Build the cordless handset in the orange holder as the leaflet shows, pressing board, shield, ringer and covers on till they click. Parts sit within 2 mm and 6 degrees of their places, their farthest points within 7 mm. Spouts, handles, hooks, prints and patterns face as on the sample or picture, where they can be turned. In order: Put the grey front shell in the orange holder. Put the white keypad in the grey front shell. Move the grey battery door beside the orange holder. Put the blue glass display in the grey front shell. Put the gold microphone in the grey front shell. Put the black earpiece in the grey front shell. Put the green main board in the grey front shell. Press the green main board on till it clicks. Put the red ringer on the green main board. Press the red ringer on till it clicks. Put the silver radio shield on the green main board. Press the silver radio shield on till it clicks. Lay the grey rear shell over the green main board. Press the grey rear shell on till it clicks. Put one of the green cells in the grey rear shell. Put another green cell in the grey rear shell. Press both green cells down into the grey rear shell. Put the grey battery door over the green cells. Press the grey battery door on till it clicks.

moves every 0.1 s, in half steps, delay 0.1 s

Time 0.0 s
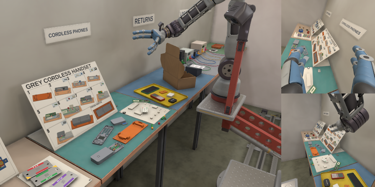C524 R499564582418527449443457570126t518426647i518574647m482574647r482426647e622492585

hold
R501500503
B500500501
R502500505 B500501502
R502500510500502500500 B500501503
R504500513 B500502503
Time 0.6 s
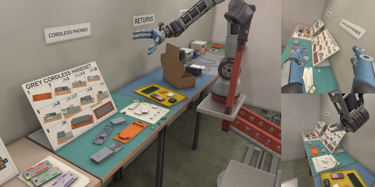C524 R499564582418527449443457570126t518426647i518574647m482574647r482426647e621492585

R506500514500502500500 B500502504
R505500516500502500500 B500502506
R507500522500502500500 B500502507
R508500524500504500500 B500503507
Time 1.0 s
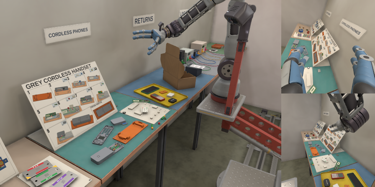C524 R499564582418527449443457570126t518426647i518574647m482574647r482426647e621492583

R509500527 B500503508
R509500527500504500500 B500503509
R508500531500504500500 B500504510
R511500535500504500500 B500504510
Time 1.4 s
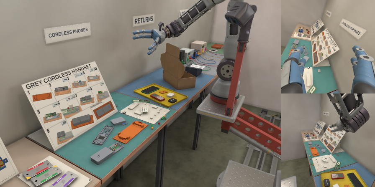C524 R499564582418527449443457570126t518426647i518574647m482574647r482426647e620492580

R512500538500504500500 B501504511
R514500539500504500500 B501505512
R513502540500506500500 B500505513
R515500544500506500500 B500505514
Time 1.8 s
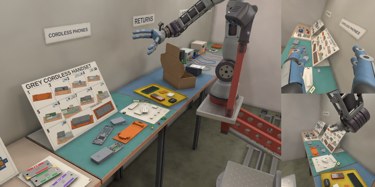C524 R499564582418527449443457570126t518426647i518574647m482574647r482426647e617492577

R516500547500506500500 B500505515
R515500549500506500500 B501506516
R519500550500506500500 B501507516
R518500552500506500500 B500507517
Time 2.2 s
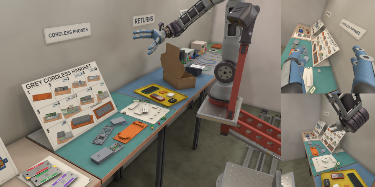C524 R498564583418527449443457570126t518426647i518574647m482574647r482426647e615492572

R522498554500508500500 B501507517
R519502559500508500500 B502506518
R521500560500508500500 B501507519
R521500560500508500500 B501507520
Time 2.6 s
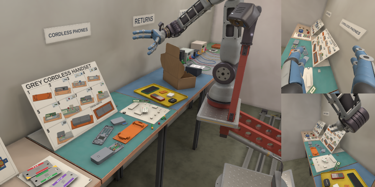C524 R499564583418527449443457570126t518426647i518574647m482574647r482426647e611492567

R522500561500508500500 B501508520
R523500564500508500500 B501508520
R525498565502508501500 B502508521
R523500568500510500500 B502507522
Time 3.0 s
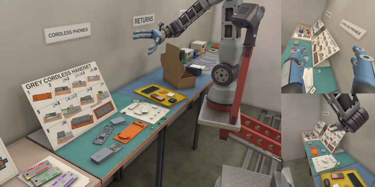C524 R499564582418527449443457570126t518426647i518574647m482574647r482426647e607492562

R526498567500510500500 B502508522
R528500568500508500500 B502508522
R527502570500508500500 B502508523
R528500573500510500500 B503508524
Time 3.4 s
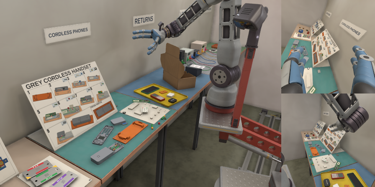C524 R499564582418527449442457569126t518426647i518574647m482574647r482426647e602492557

R528500573500510500500 B503508524
R530500572500510500500 B503509524
R531498575500510500500 B503508524
R529500574500510500500 B503508525
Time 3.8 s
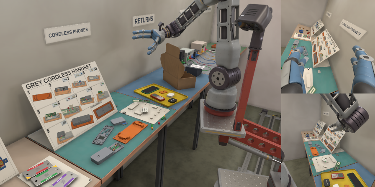C524 R499564582418527449442457570126t518426647i518574647m482574647r482426647e598493552

R533500576500510500500 B503508525
R531500575500510500500 B504508525
R530500576500510500500 B504508525
R533500576500510500500 B503508526
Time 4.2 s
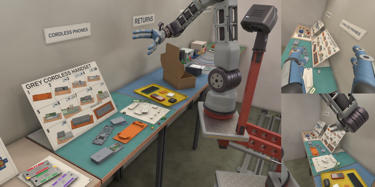C524 R499564582418526449442457570126t518426647i518574647m482574647r482426647e593494549

R535500577500510500500 B504508526
R533498576500510500500 B504508526
R533500576501512498500 B504508526
R535498577502512501500 B504507526
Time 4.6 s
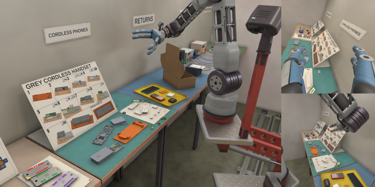C524 R499564582419527448442457569126t518426647i518574647m482574647r482426647e589495545

R533502576500510500500 B505507526
R534500574500510500500 B505507526
R532500573500510500500 B504508526
R534498574500510500500 B504507526
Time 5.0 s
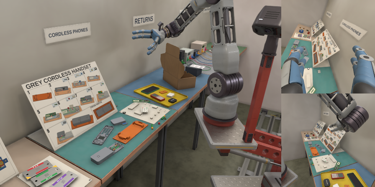C524 R499564582419527448442457569126t518426647i518574647m482574647r482426647e586496542

R534502574500510500500 B505506526
R534502574500510500500 B505506525
R535498572500510500500 B504506525
R533500571500510500500 B504506525
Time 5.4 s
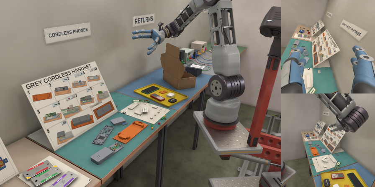C524 R499564582419527448442457569126t518426647i518574647m482574647r482426647e583498540

R534500569500510500500 B505506525
R532500568500510500500 B505505525
R532500568500510500500 B505505525
R533500567500510500500 B504505524
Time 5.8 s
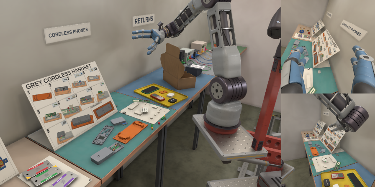C524 R499564581419527448442457569126t518426647i518574647m482574647r482426647e581501537

R530500563500510500500 B504505523
R532498564502510501500 B505504523
R530502563500510500500 B505504523
R529500560500510500500 B504504523
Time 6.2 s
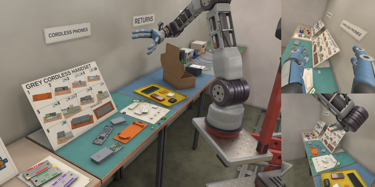C524 R498564582419527448442457569126t518426647i518574647m482574647r482426647e580503535

R529500558500508500500 B504504522
R529500558500508500500 B504504521
R528500555500508500500 B504503521
R528500555500508500500 B504503520
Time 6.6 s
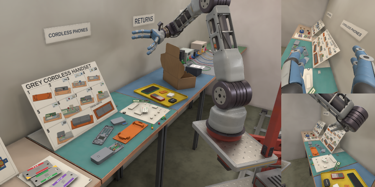C524 R498564581419527448442457569126t518426647i518574647m482574647r482426647e579506533

R526502554500508500500 B503503520
R526498550500508500500 B503503519
R524500549500508500500 B503502518
R523500546500508500500 B504502517
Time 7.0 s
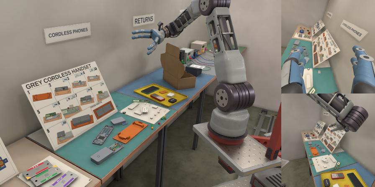C524 R498564581419527448441457569126t518426647i518574647m482574647r482426647e579508532

R522500545500508500500 B503502517
R522500541500506500500 B503503517
R524500542500506500500 B503502516
R518500539500506500500 B503501515
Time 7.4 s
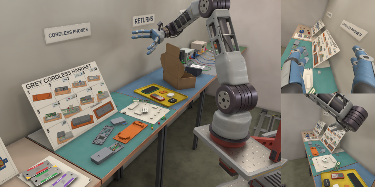C524 R498564581419527448441457569126t518426647i518574647m482574647r482426647e578511530

R518500539500506500500 B502501514
R518500534500506500500 B502502514
R517500532 B502502513
R516500531500504500500 B502501512
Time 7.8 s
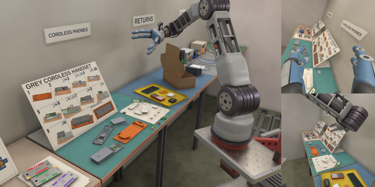C524 R498564581419527448441457569126t518426647i518574647m482574647r482426647e578513529

R514500530500506500500 B502501510
R512500524 B502501510
R513500523502504501500 B502501509
R511500522 B501501509
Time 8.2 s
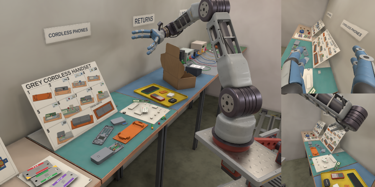C524 R498564581419527448441457569126t518426647i518574647m482574647r482426647e578514529

R510498519500504500500 B501501508
R507502517 B501500507
R508500515 B501500506
R507500513500502500500 B500500505
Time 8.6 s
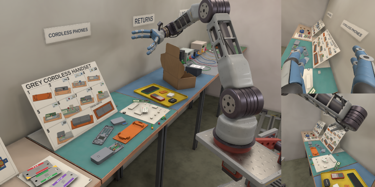C524 R498564580419527448441457568126t518426647i518574647m482574647r482426647e578516529

R506500510 B500501504
R503500508 B501500503
R502500505
hold
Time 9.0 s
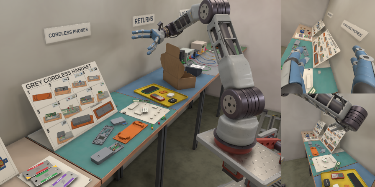C524 R498564581419527447441457568126t518426647i518574647m482574647r482426647e578516528

R504498502500502500500
hold
hold
hold
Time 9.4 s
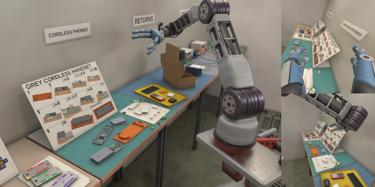C524 R498564581419527448442457569126t518426647i518574647m482574647r482426647e578516528

R488492476506498492500
R477484450512498481500
R465476423516498474500
R461476414517496468500
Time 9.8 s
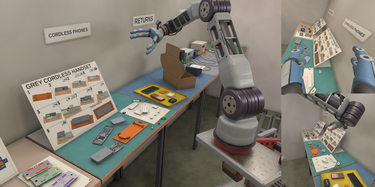C524 R495562574422537449437458566126t518426647i518574647m482574647r482426647e577510519

R459474406516494465500
R458474408515496463500
R458474408512496464500
R458472408512496464500
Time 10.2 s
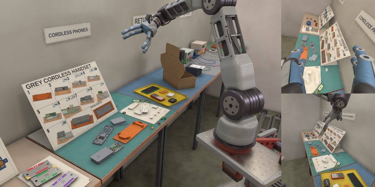C524 R486557555436560453426469560126t518426647i518574647m482574647r482426647e575502503

R457474410510496463500
R457474410506496463500
R458476415503496463500
R462476422504496466500
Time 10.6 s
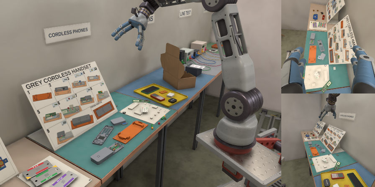C524 R477552536456578455419486557126t518426647i518574647m482574647r482426647e570500494

R471482440502496474500
R479490458500498482500
R490494479498498490500
hold
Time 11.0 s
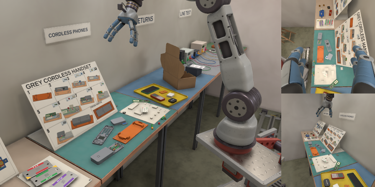C524 R472549524471585456417499555126t518426647i518574647m482574647r482426647e565502492

R500500500
hold
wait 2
R500502500
R500510500e499510497
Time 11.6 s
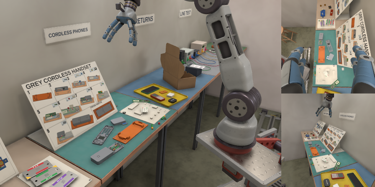C524 R472549524471585456416500555126t518426647i518574647m482574647r482426647e564502493

R498522499e497522496
R498534499e496532495
R500540500e497536494
R498550499e497538494
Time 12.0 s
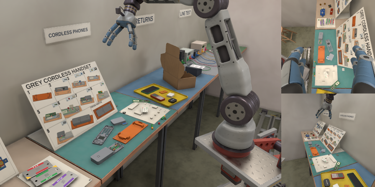C524 R472555524471585456416500555126t518426647i518574647m482574647r482426647e564508492

R498550499e497538494
R500544500e498538495
R502538501e498538495
R502538501e497538496
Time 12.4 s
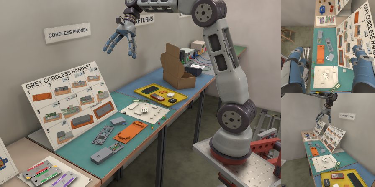C524 R472565524471585456416500555126t518426647i518574647m482574647r482426647e563516491

R500538500e497538496
R500538500e497538496
R500540500e499538497
R502540501e499538497
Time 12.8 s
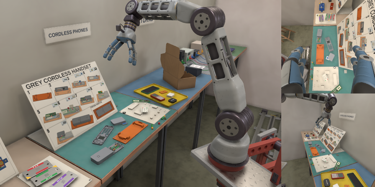C524 R472573524471585456416500555126t518426647i518574647m482574647r482426647e562524490

R500538500e499540497
R500538500e499542497
R500542500e499542497
R502542501e501542498
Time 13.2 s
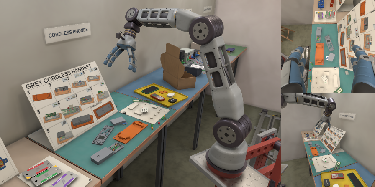C524 R472582524471585456416500555126t518426647i518574647m482574647r482426647e562532489

R502542501e500542500
R500542500e500542500
R500542500e500542500
R500540500e502542501
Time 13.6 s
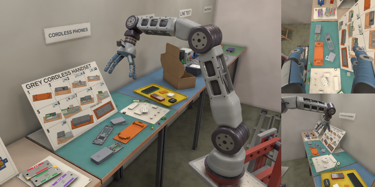C524 R472591524471585456416500555126t518426647i518574647m482574647r482426647e562541489

R500538500e502542501
R500530500e502542501
R500520500e502532501
hold
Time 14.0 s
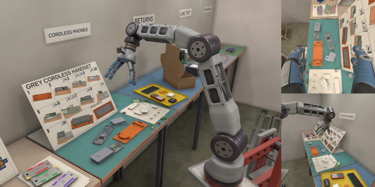C524 R472597524471585456416500555126t518426647i518574647m482574647r482426647e562550490

hold
hold
hold
hold
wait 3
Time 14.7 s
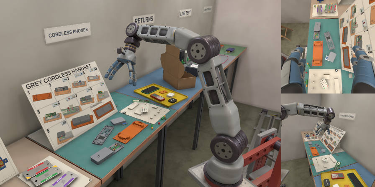C524 R472598524471585456416500555126t518426647i518574647m482574647r482426647e562550490

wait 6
R490488488506496497500t500503500i500497500m500497500r500503500
R480480474513492493500t500507500i500493500m500493500r500507500
R470486457520488488500t500510500i500490500m500490500r500510500
R463502449525486486500t500511500i500490500m500490500r500510500
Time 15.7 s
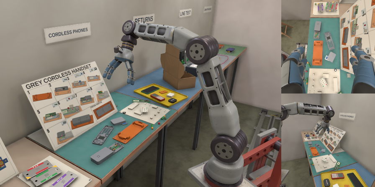C524 R469595519478590462414500550118t518433647i518567647m482567647r482433647e559550487

R460522443528484485500t500509500i500490500m500490500r500510500
R462538444529484488500t500507500i500489500m500489500r500511500
R461556446529484488500t500505500i500489500m500489500r500511500
R463570449528484490500t500505500i500489500m500489500r500511500
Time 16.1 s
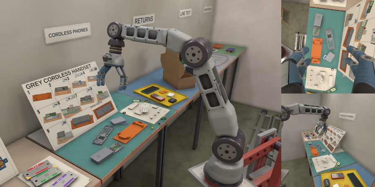C524 R460602508490597480408499540095t518443647i518554647m482554647r482446647e552551481

R468584454524486492500t500506500i500489499m500489499r500511499
R475588462521488495500t500507499i500489494m500489494r500511494
R480596469516492495500t500508500i500489490m500489490r500511490
R483598476513494496500t500509498i500495493m500495493r500505493
